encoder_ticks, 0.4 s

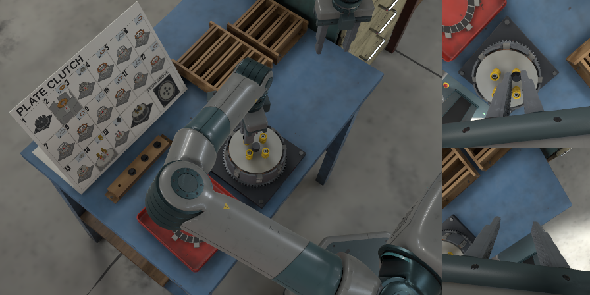R joints 125 51 -114 117 -70 84 -75, 515 -275 978, 0 0 -100, -70 -72 0, 60. L joints 109 19 -108 105 -75 75 136, 551 26 893, 0 0 -100, 81 -58 0, 18. Torso joints 591. Camera 191 574 2140, 28 -34 -90, -77 -63 0
3466,2625,751,3382,1257,3003,1197,60,3290,2260,822,3241,1195,2897,3593,18,591

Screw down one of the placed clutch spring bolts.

3466,2625,751,3382,1257,3003,1197,60,3276,2262,840,3238,1185,2914,3409,8,591
